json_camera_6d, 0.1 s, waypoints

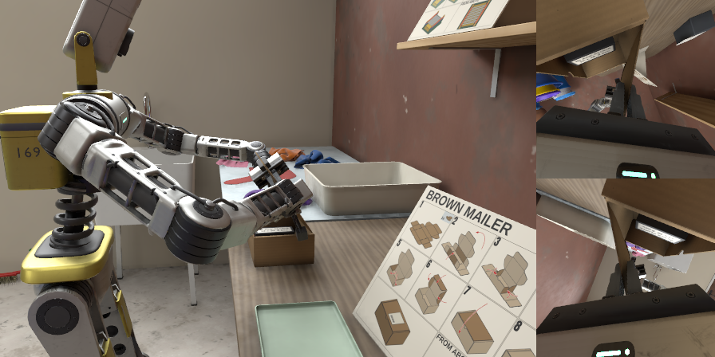R 58 65 1137, 10 13 99, -81 59 1, 7. L 37 30 1284, 36 55 -75, 81 -58 -3, 7. Base. Camera 484, 0 -97 -23
{"right": {"position": [0.058, 0.065, 1.137], "rotation": [0.576, 0.801, -0.164, -0.811, 0.586, 0.010], "gripper": 0.007}, "left": {"position": [0.037, 0.030, 1.284], "rotation": [0.455, 0.602, 0.657, 0.814, -0.580, -0.032], "gripper": 0.007}, "base": [0.000, 0.000, 0.000]}

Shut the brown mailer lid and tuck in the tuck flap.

{"right": {"position": [0.056, 0.069, 1.137], "rotation": [0.608, 0.777, -0.166, -0.784, 0.620, 0.031], "gripper": 0.001}, "left": {"position": [0.033, 0.033, 1.284], "rotation": [0.492, 0.578, 0.651, 0.782, -0.623, -0.038], "gripper": 0.000}, "base": [0.000, 0.000, 0.000]}
